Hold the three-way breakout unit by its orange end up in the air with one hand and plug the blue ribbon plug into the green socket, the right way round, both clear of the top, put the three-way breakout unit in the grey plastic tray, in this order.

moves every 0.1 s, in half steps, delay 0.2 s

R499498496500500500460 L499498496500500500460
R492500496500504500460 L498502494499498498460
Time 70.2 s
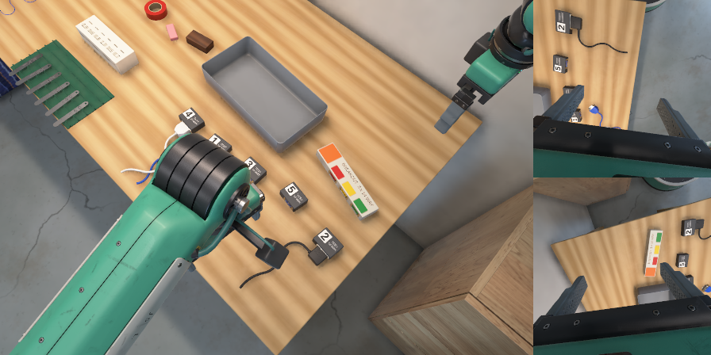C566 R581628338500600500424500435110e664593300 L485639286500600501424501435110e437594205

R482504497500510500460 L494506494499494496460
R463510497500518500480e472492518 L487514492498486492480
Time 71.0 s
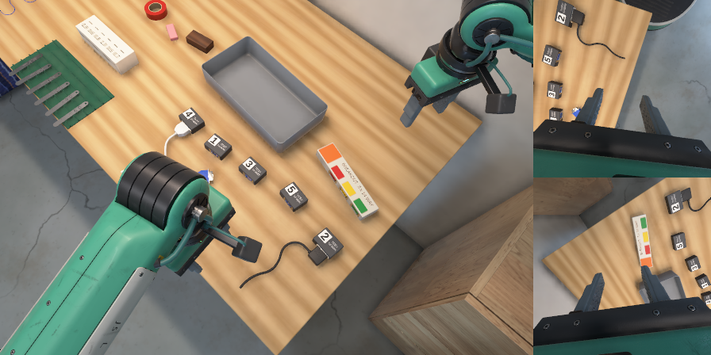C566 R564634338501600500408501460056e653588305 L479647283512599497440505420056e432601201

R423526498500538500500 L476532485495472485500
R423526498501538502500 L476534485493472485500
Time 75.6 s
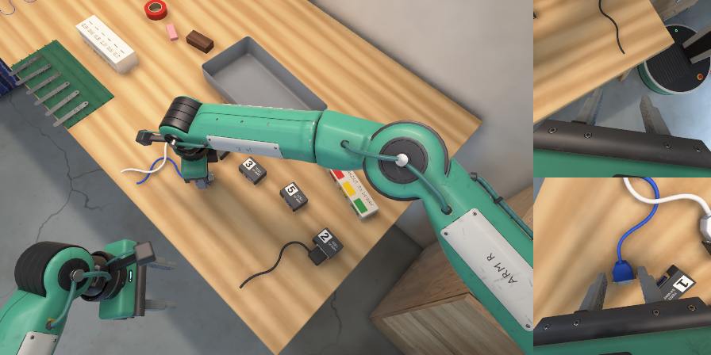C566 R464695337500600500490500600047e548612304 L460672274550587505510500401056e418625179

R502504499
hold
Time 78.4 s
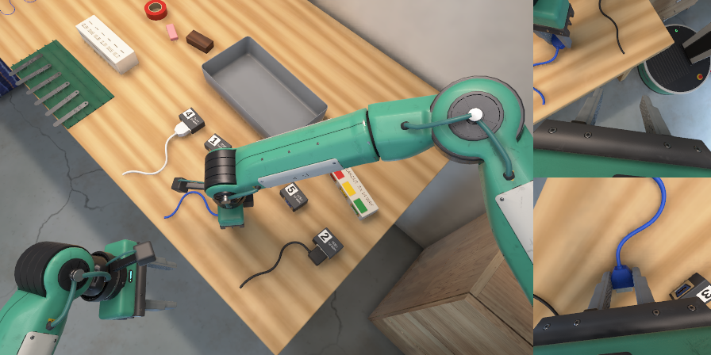C566 R484699314500600501491499600030e567600313 L460672274550587505510500401056e418625179

Re506516504
hold
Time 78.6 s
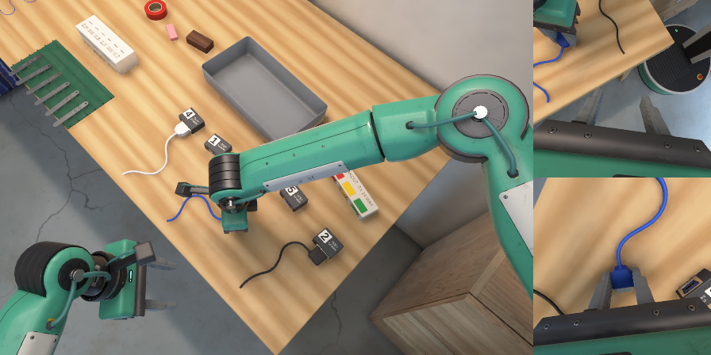C566 R485700312500600500491500600030e568601314 L460672274550587505510500401056e418624179

hold
hold
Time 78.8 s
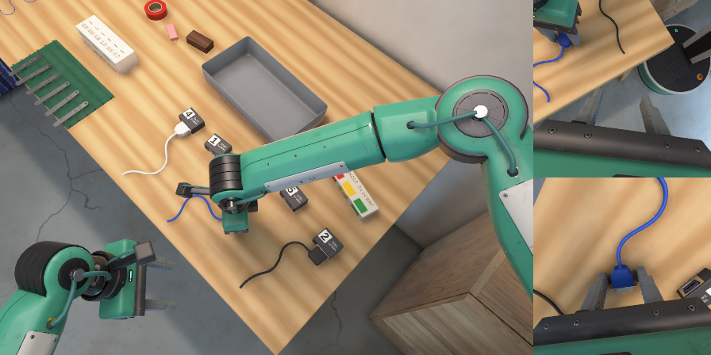C566 R485700312500600501491499600052e569602314 L460672274550587505510500401056e418624179

hold
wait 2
R499500498
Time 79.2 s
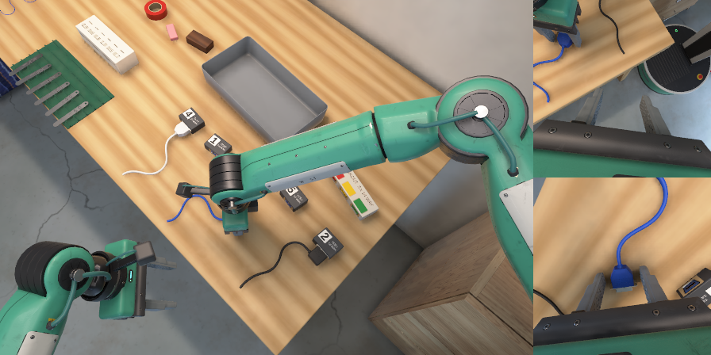C566 R485700312500600501491499600052e569603314 L460672274550587505510500401056e418624179

hold
hold
hold
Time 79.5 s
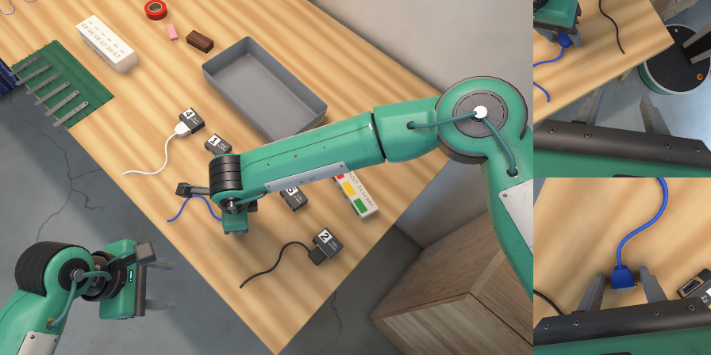C566 R485700312500600501491499600052e569603314 L460672274550587505510500401056e418624179

R502488499
R502476499
R502458499
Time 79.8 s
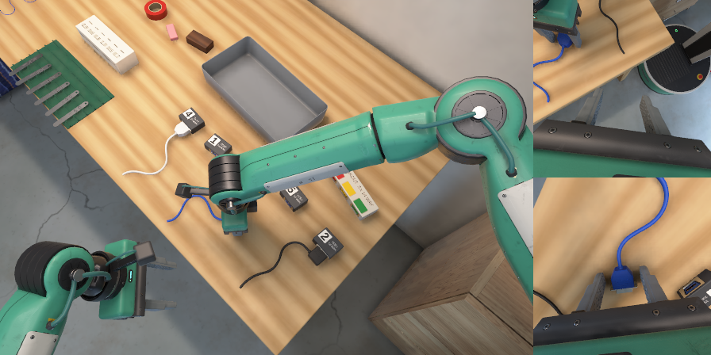C566 R485700312500600501491500600052e569603314 L460672274550587505510500401056e418624179

R502446499499496503500
R508444504497488503500
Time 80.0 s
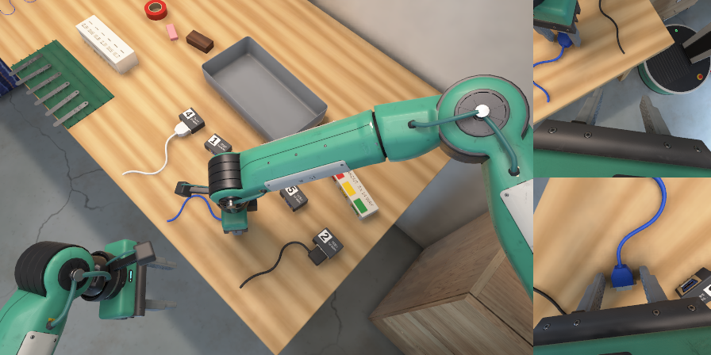C566 R485698312500600501491500600052e569602314 L460672274550587505510500401056e418624179

R516450510494480502524 L502498499
R522458516492472502500 L506498504
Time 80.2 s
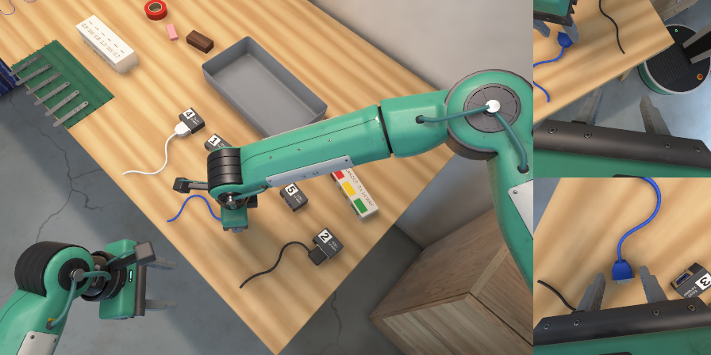C566 R485693312499600500489500599052e571599314 L460672274550587505510500401056e418624179

R530468522491466505500 L510498511
R535478524491462505500 L516500522
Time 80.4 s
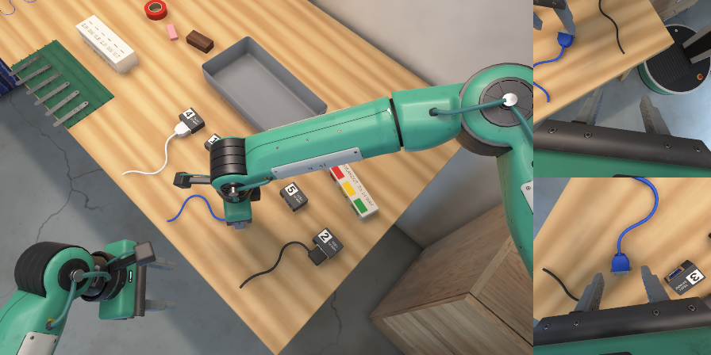C566 R486689313499600499485501599056e574597315 L460672274550587505510500401056e418624179

R538480525491462505500e542508512 L521500533
R538484525490464503500e537508509 L523502539
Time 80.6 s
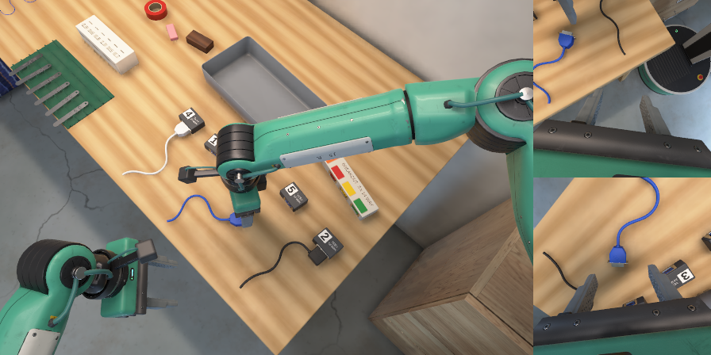C566 R489684316497600495470504595076e579597317 L461672275550587505510500401056e418625180

R538484527489464506500 L523502539
R538486527489462506500 L523502539
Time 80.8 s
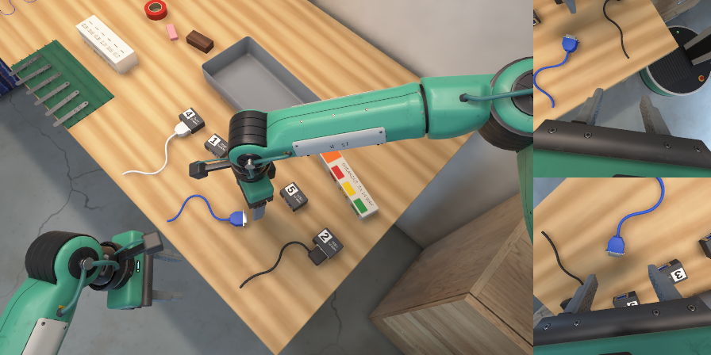C566 R493682319497600491457506590076e584598318 L463672279550587505510500401056e420625183

R540488527491462505500 L523502539
R538488527490462503500 L523504539e526500542
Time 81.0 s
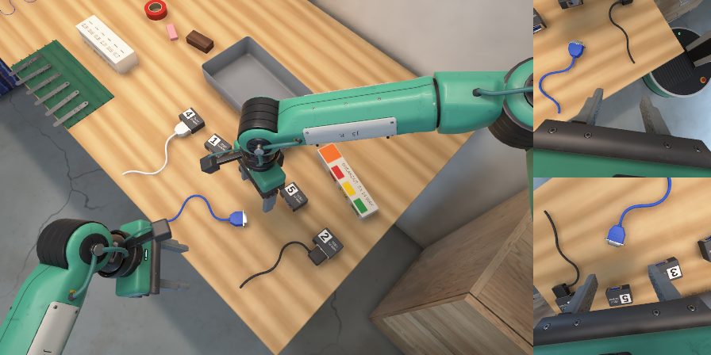C566 R496681321496599488448508585076e589599319 L465673282550587505510500401056e422625188

R538488527490464503500 L523504539e528500541
R538490525491462505500 L523504539e530500547
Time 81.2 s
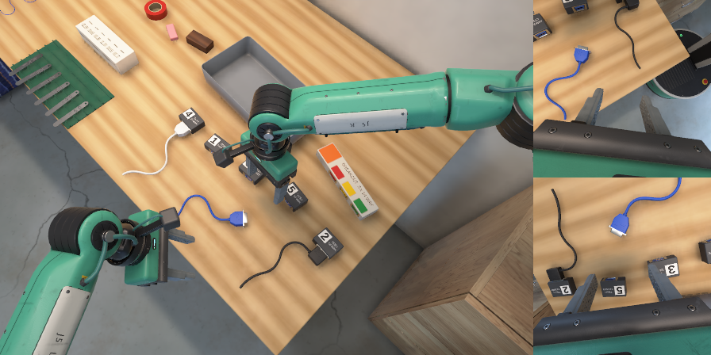C566 R501679325496598483434510574076e593601320 L468673287550587505510499401056e424625192

R540492527491462505500 L523508537502502499500
R542494526490462503500e513512502 L523508537
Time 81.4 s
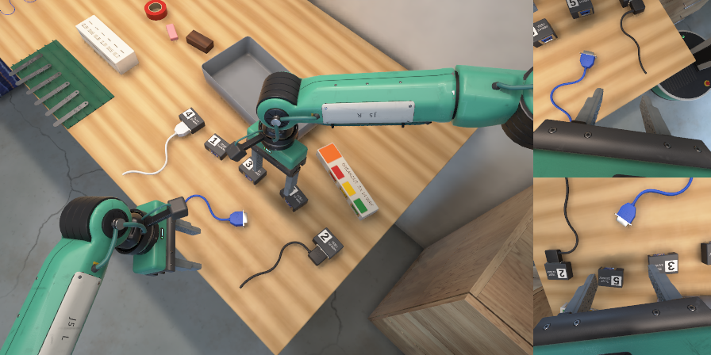C566 R505678328497598479424512564076e596602321 L470674292550587505510500401056e427625197

R539490529491464505500e509506503 L523508537
R540494527491464505500 L523512537501500502500
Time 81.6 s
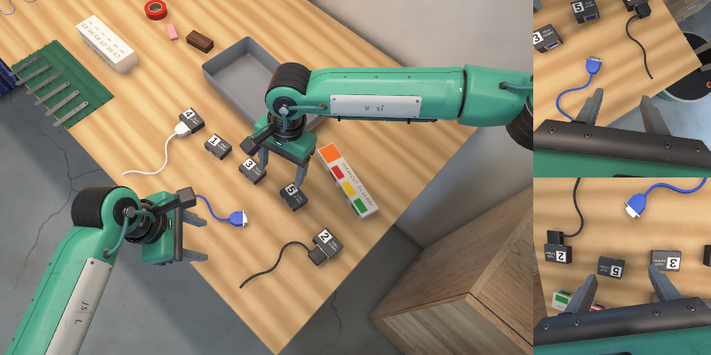C566 R509678331499597475416512552076e599605321 L473675296550586505510500400056e430625201

R540498527491464505500 L523514537
R540498527490462503500 L522516535
